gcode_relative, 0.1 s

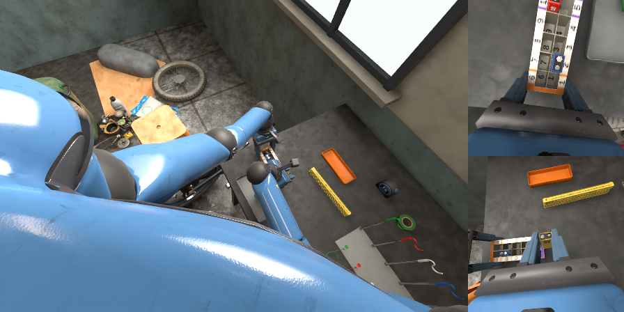R 442 -60 118, 49 -46 -74, -66 -75 4, 25. L 553 60 23, -24 -25 -94, -72 69 0, 64. Base. Camera 87 24 886, 40 17 -90, 38 -92 0

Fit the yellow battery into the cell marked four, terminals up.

T1 G91 G1 X5.9 Y13.5 Z0.4 A-2.3 B-3.2 C-0.7 S0.0
T2 G91 G1 X0.0 Y0.0 Z0.0 A0.0 B0.0 C0.0 S62.0
